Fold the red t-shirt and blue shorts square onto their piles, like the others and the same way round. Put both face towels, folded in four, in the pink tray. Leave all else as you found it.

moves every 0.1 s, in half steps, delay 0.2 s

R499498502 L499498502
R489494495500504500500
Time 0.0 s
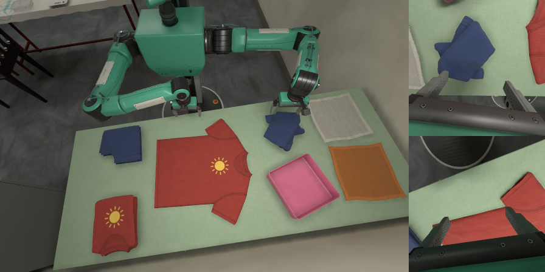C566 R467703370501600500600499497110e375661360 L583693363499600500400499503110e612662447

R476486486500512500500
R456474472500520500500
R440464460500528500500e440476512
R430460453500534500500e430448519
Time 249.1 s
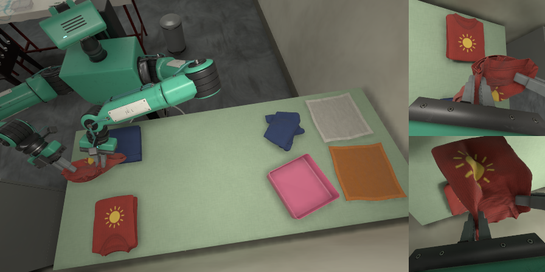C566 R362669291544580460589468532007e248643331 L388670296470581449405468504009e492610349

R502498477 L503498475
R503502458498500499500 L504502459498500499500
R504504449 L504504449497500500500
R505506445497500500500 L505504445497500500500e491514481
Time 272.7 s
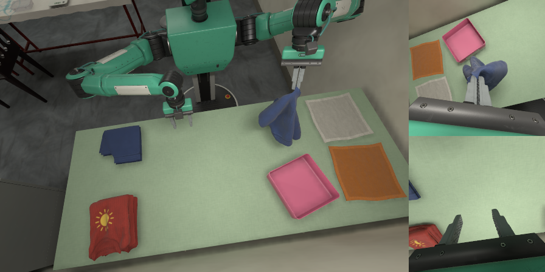C566 R466676341504597475599500514059e373635373 L571632351508589455409524532002e629617436

L454454478497530483500
L452454478495532482500
L450458477495532482500e457470470
L450462477497530483500e457472470
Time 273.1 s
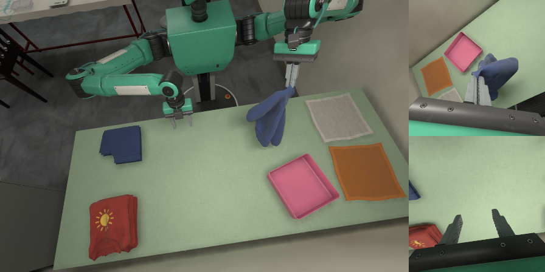C566 R466676341504597475599500514059e373635373 L562622346508587452422536551002e622611429

L448464476497530483500e456474469
L447466475497532483500
L447468478497532483500
L447472478498530482500
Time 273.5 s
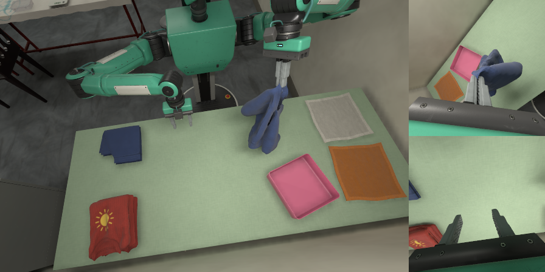C566 R466676341504597475599500514059e373635373 L551614340508585449441546567002e613605423

L443476477499530480500
L437478475501530481500e444480465
L434480476501530481500e440480468
L433482477501530481500e440484468
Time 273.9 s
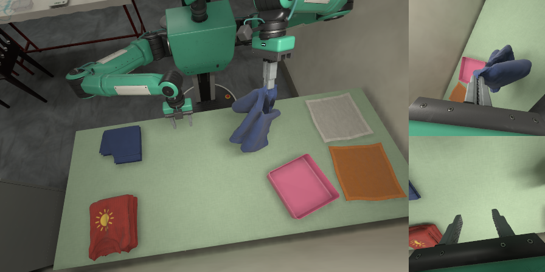C566 R466676341504597475599500514059e373635373 L540609335508584447464552577002e603601417

L444486483500524486500e449490472
L459490489501518491500e463494479
L481494496501510496500
hold
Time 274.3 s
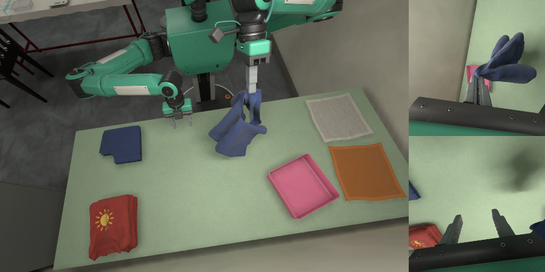C566 R466677341504597475599500514059e373635373 L527606330508584447486554583002e591597411

hold
hold
hold
hold
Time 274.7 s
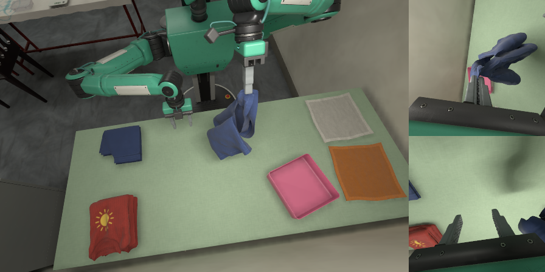C566 R466676341504597475599500514059e373635373 L525606329507584447489554584002e589596410

L502498504
hold
hold
hold
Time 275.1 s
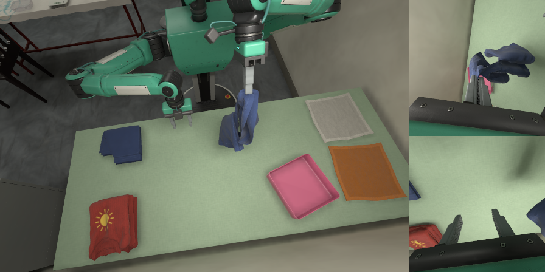C566 R466676341504597475599500514059e373635373 L526606329507584447489554584002e589596410

hold
hold
hold
hold
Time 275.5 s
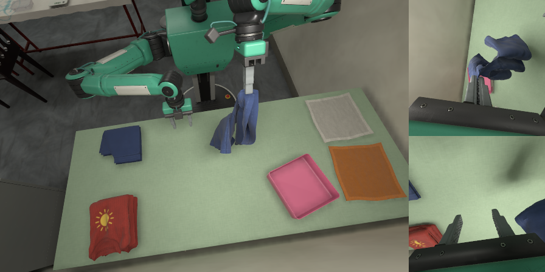C566 R466676341504597475599500514059e373635373 L526606329507584447489554584002e589596410

hold
hold
hold
hold
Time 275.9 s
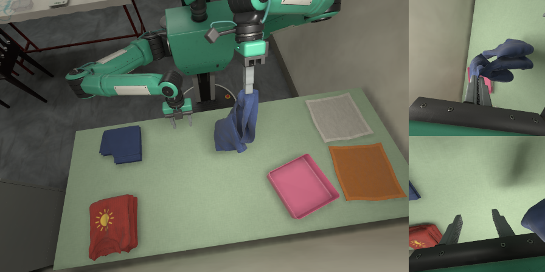C566 R466676341504597475599500514059e373635373 L526606329507584447489554584002e589596410

hold
hold
hold
hold
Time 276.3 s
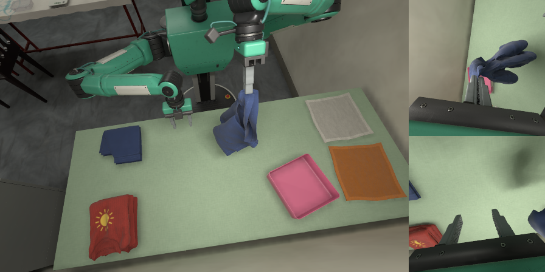C566 R466676341504597475599500514059e373635373 L526606329507584447489554584002e589596410

hold
hold
hold
hold
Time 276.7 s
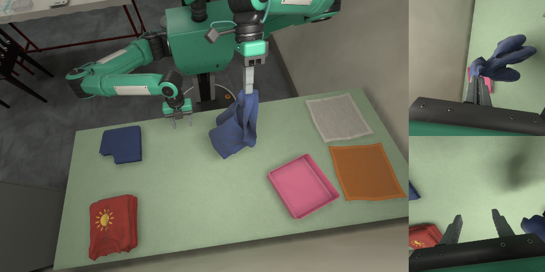C566 R466676341504597475599500514059e373635373 L526606329507584447489554584002e589596410

hold
hold
hold
hold
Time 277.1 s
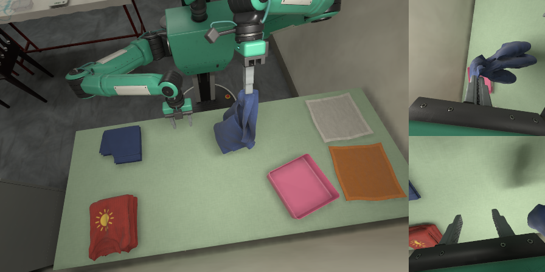C566 R466676341504597475599500514059e373635373 L526606329507584447489554584002e589596410

hold
hold
hold
hold
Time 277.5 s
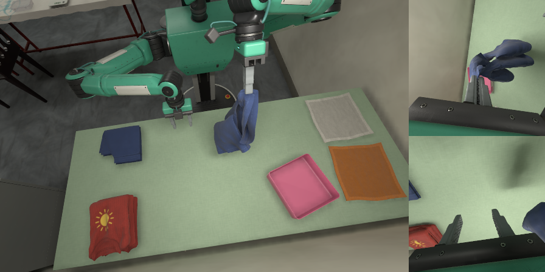C566 R466676341504597475599500514059e373635373 L526606329507584447489554584002e589596410

hold
hold
hold
hold
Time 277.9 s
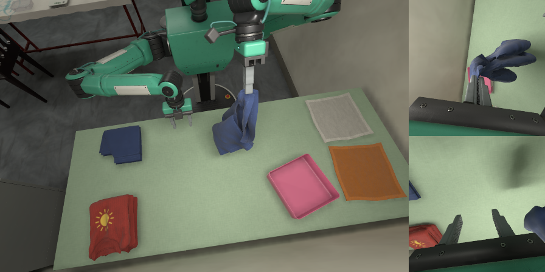C566 R466676341504597475599500514059e373635373 L526606329507584447489554584002e589596410

hold
hold
hold
hold
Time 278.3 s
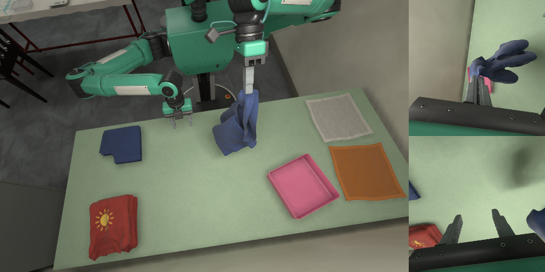C566 R466676341504597475599500514059e373635373 L526606329507584447489554584002e589596410

hold
hold
hold
hold
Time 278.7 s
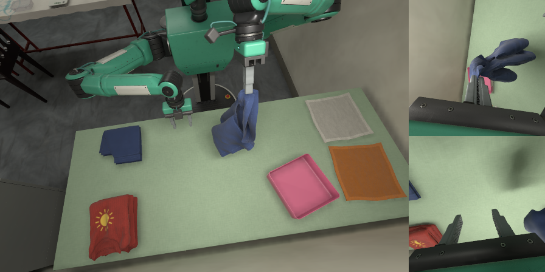C566 R466676341504597475599500514059e373635373 L526606329507584447489554584002e589596410

hold
hold
hold
hold
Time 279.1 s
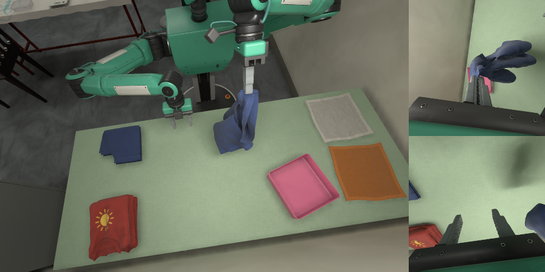C566 R466676341504597475599500514059e373635373 L526606329507584447489554584002e589596410

hold
hold
hold
hold
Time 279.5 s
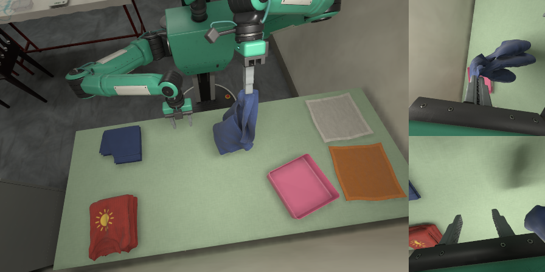C566 R466676341504597475599500514059e373635373 L526606329507584447489554584002e589596410

hold
hold
hold
hold
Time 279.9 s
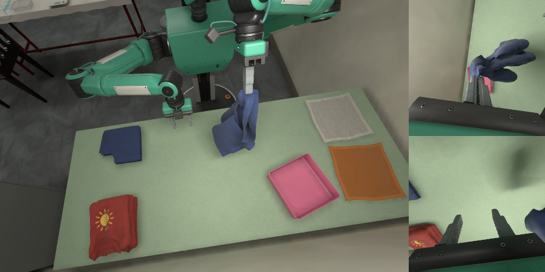C566 R466676341504597475599500514059e373635373 L526606329507584447489554584002e589596410

hold
hold
hold
hold
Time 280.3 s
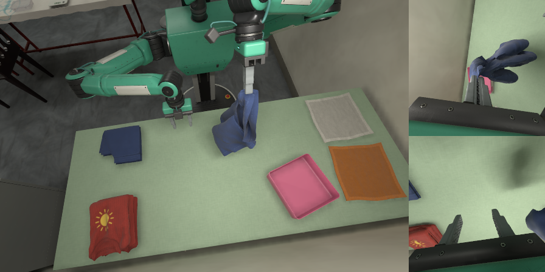C566 R466676341504597475599500514059e373635373 L526606329507584447489554584002e589596410

hold
hold
hold
hold
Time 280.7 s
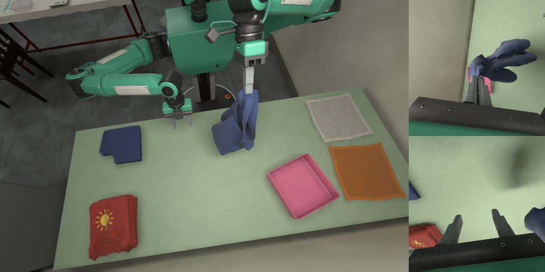C566 R466676341504597475599500514059e373635373 L526606329507584447489554584002e589596410

hold
hold
hold
hold
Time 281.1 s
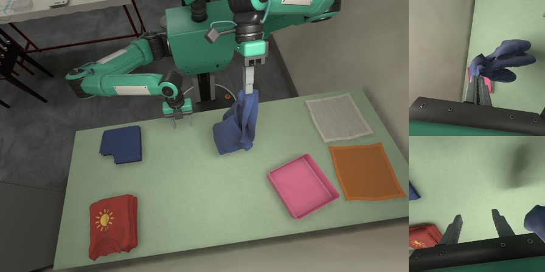C566 R466676341504597475599500514059e373635373 L526606329507584447489554584002e589596410

hold
hold
hold
hold
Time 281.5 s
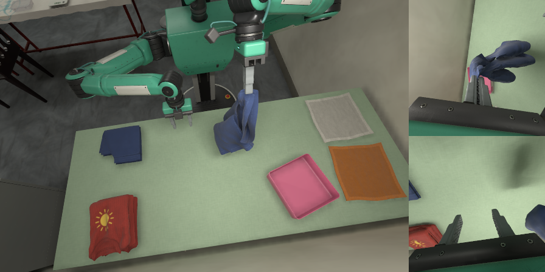C566 R466676341504597475599500514059e373635373 L526606329507584447489554584002e589596410

hold
hold
hold
hold
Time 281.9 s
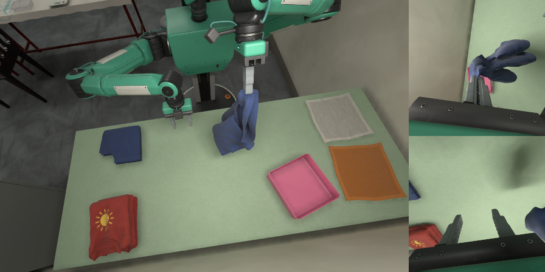C566 R466676341504597475599500514059e373635373 L526606329507584447489554584002e589596410

hold
hold
hold
hold
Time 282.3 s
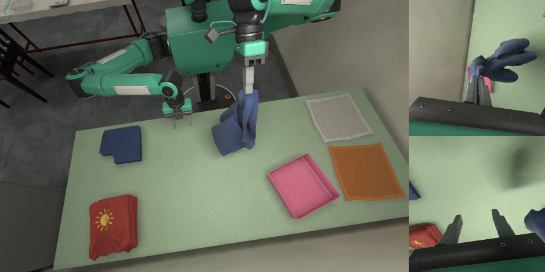C566 R466676341504597475599500514059e373635373 L526606329507584447489554584002e589596410

R497500500500498500500 L498500503499494502500
R493502500500494497500 L496506502498488506500
R487504498501492496500 L492510501500484510500
R483504496502490494500 L489514502501478513500
R482506495502488494500 L486516502500476514500
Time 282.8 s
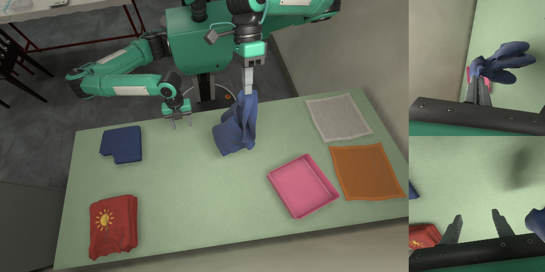C566 R465677341505597475599499517059e372636373 L525607329508584447483554582002e589596409

R482508497501488496500 L489516502500476514500
R482508497501488496500 L490516503500474514500
R485506497501488496500 L490514503500474514500
R483504496502488494500 L489514502500476514500e489498495
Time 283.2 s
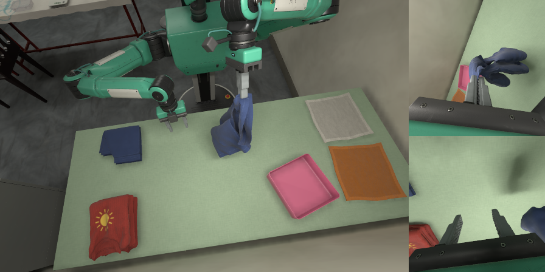C566 R461679340511597477597495525059e367640376 L522611329509585448463551578002e588597408

R483506496502488494500 L486514502500476514500
R483506496502488494500 L488514504500474514500
R483506496501488496500 L488516504500474514500
R483506496501488496500 L489516502500476514500
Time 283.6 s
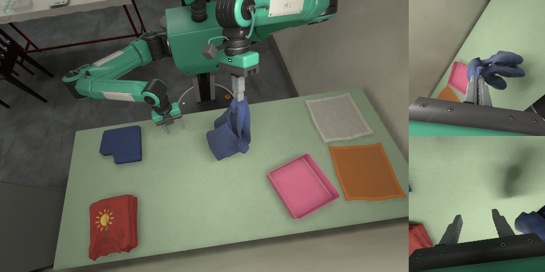C566 R457680338517596479594491533059e362643378 L520614329509586450445546569002e586597408

R483506496502488494500 L489516502500476514500
R483506496502490494500 L490514503500476514500
R483506496502490494500 L489514502500474514500
R484506499501488496500 L489514502500474514500
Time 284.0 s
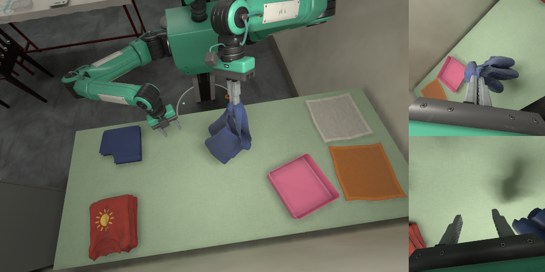C566 R454682337523596482590486541059e357647381 L517618328509587452428540558002e585597406

R482504497501488496500 L489516502500476514500e491500496
R483504496502488494500 L490516503500476514500
R485506497502488494500 L490514503500474514500
R485506497501488496500 L489514502500476514500
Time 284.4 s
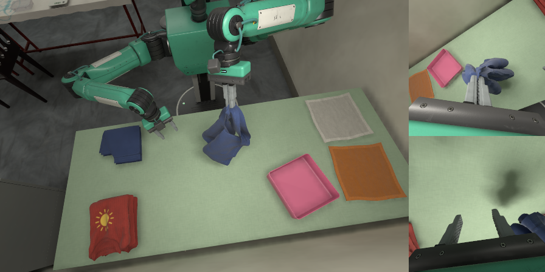C566 R450683336528595485586483548059e354650384 L514622328509588453416532543002e583597405

R483506496501488496500 L489516502500476514500
R483506496502488494500 L490516503500476514500
R482506497502490494500 L490514503500474514500
R484504499501490496500 L489514502500474514500
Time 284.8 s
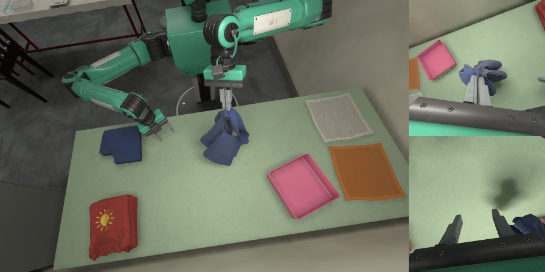C566 R446685334533594489580479556059e350653387 L512626328508589455406522527002e582598404

R485504497501488496500 L488514504500476514500
R483506496502488494500 L489516502500476514500e491500496
R483506496502488494500 L489516502500476514500
R482504497501488496500 L488514504500474514500
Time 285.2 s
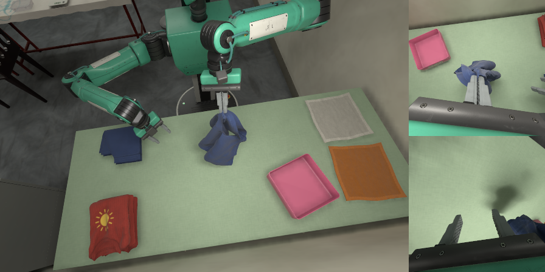C566 R442687333537593493574475562059e348656390 L509629328507590456401512509002e581599403

R484504499501488496500 L490512503498476513500
R488504499501492496500e497500505 L493510503499480512500
R491502499501494496500 L496508502500486507500
L498504503499492504500
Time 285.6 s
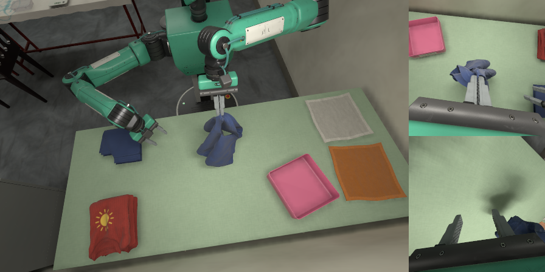C566 R438688332541591497568471568059e346658392 L506633328506590457400503492002e579598402

hold
L502496504500500500500
L503496502
hold
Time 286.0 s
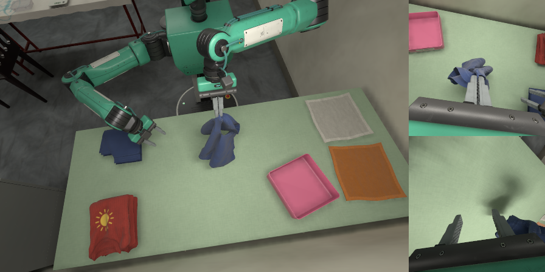C566 R437689332543590498566470569059e345658393 L505634328506590458401500486002e579599402

hold
hold
R503498502
hold
R503498502
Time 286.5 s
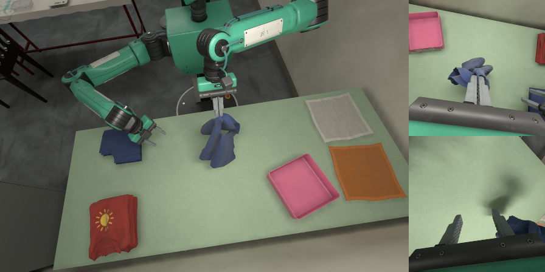C566 R437689332543590498566470569059e345658393 L505634328506591458401500487002e579599402

hold
hold
hold
hold
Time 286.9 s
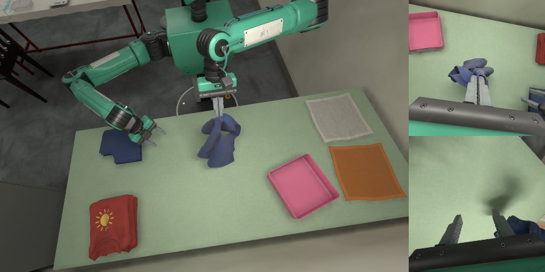C566 R438689332543590498566470569059e345658393 L505634328506591458401500487002e579599402

hold
hold
hold
hold
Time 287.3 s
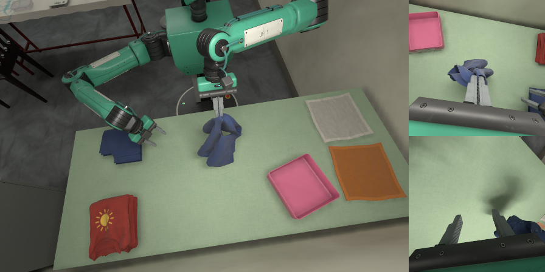C566 R438689332543590498566470569059e345658393 L505634328506591458401500487002e579599402

hold
hold
hold
hold
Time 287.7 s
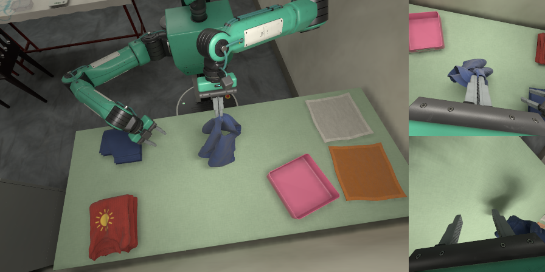C566 R438689332543590498566470569059e345658393 L506634328506591458401500487002e579599402

hold
hold
hold
hold
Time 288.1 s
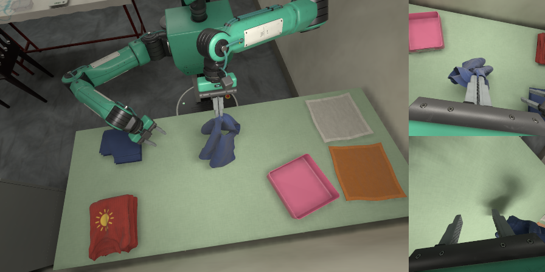C566 R438689332543590498566470569059e345658393 L506634328506591458401500487002e579599402

hold
L502498504
L501498508500494503500
L503498517501488506500
L502498526501480508500
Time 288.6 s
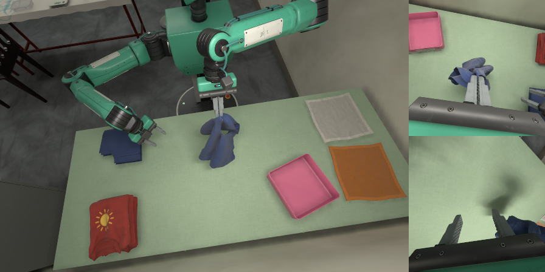C566 R438689332543590498566470569059e345658393 L505634328506591458401500487002e579599402

L503498531502474511500
L501498533502472511500
L501500533504472512500e501490513
L501500533504472512500
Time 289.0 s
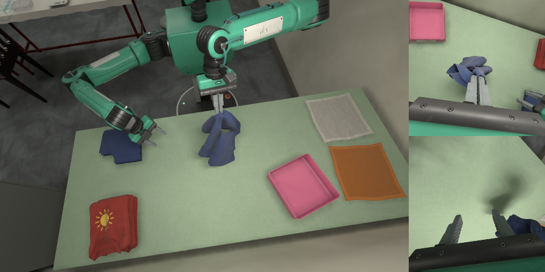C566 R438689332543590498566470569059e345658393 L505634332506591460404495474002e580598403

L501500533504472512500
L503500531502472511500
L503502531502472511500
L501502530504472512500
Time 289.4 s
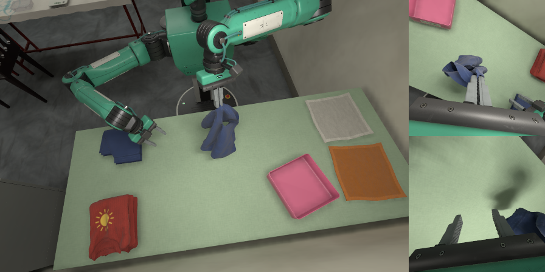C566 R438689332543590498566470569059e345658393 L505634338506593463412488455002e581595406

L502502528504472512500
L502502528502472511500
L502504528502472511500
L502504528502472511500e504490512
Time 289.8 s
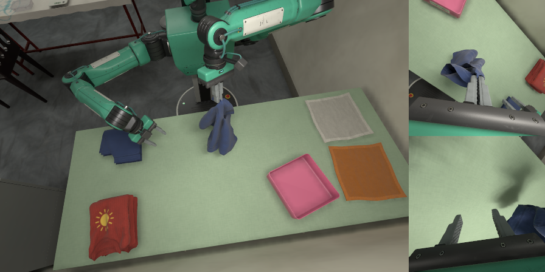C566 R438689332543590498566470569059e345658393 L505635344505594466424482437002e582594408

L503504527503472510500e504490512
L503504527503472510500e504492512
L503506527503472510500
L502508528500472510500
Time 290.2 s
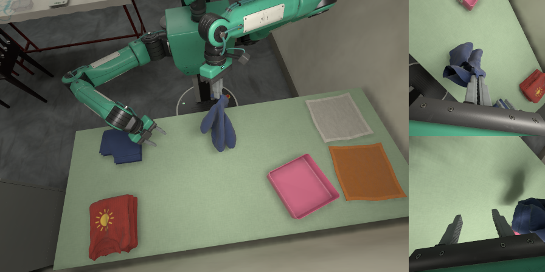C566 R438689332543590498566470569059e345658393 L505637349504595469440478423002e584592411

L504510529499472509500
L504514529501470508500
L505514528501470508500
L503516524501472508500
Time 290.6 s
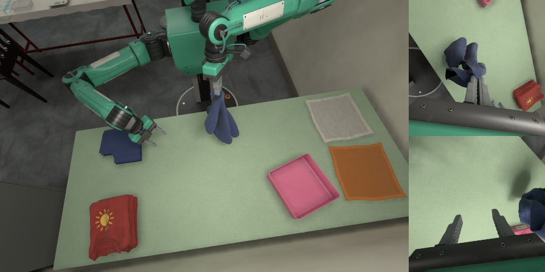C566 R438689332543590498566470569059e345658393 L505639355504595471459475412002e585591414

L503518524501472508500
L504522522501470508500e500492510
L503522519501470508500
L502524514500472510500
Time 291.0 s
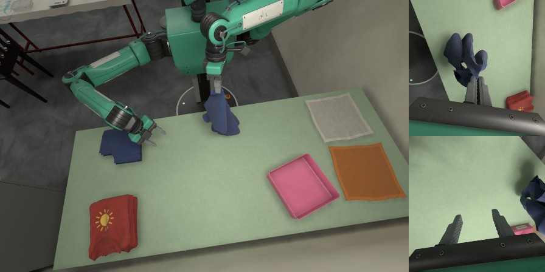C566 R438689332543590498566470569059e345658393 L506643359504596473480474405002e586590416

L503526510501474508500
L504532501501482506500
L504540491503492502500
L506550475
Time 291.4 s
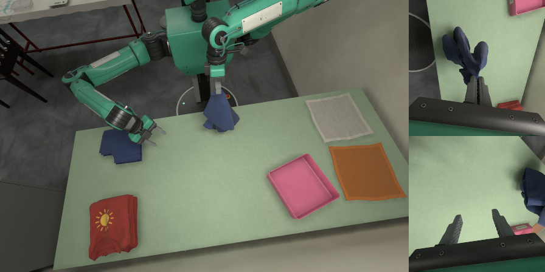C566 R438689332543590498566470569059e345658393 L506649362503597474502474403002e587589418

L506560463502500501500e494524464
L507564456503500502500e491528460
L508568450e491534454
L510566448503500500500e491538454
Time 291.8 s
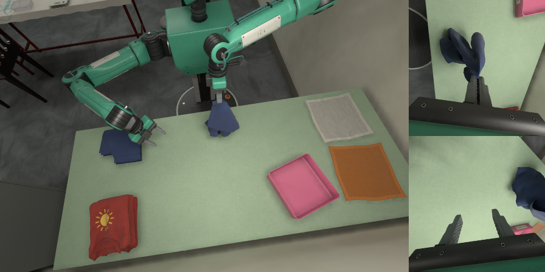C566 R438689332543590498566470569059e345658393 L507659357503597477506476403002e586592413

L508562450503500500500e489538456
L507558451502500501500e490538459
L506554453502500501500e490536461
L507550451502500501500e489536463
